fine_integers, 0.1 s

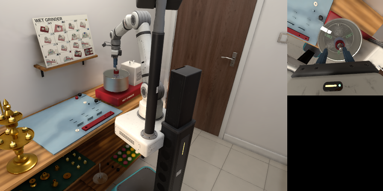R 565 -117 1080, 1 1 -100, 70 -71 0, 50. Base. Camera -656 809 1611, 62 -64 -46, -69 -72 6
56478,-11670,108019,-29048,-11934,-170,4990,0,0,0

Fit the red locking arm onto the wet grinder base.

53760,-7633,107898,-28108,-13760,-391,4990,4,0,1
